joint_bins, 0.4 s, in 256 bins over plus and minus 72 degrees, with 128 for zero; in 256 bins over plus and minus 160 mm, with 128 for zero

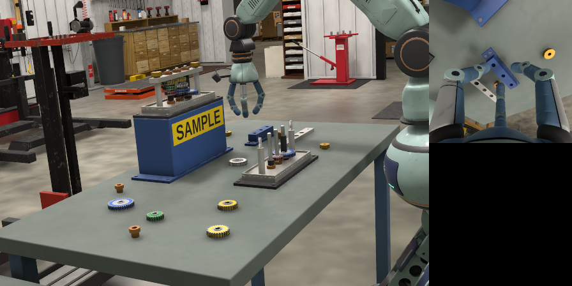R joints 32 31 94 6 49 56, 437 -276 99, -1 1 -100, -1 -100 -1, 43, tips 0 -30 146, 25 15 147, -25 15 146. Torso joints 272. Base. Camera 314 1521 438, 12 -96 -23, -99 -11 -8

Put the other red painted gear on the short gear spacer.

123 149 98 128 138 161 79 128 128 128 128 128 128 128 128 128 128 128 128 128
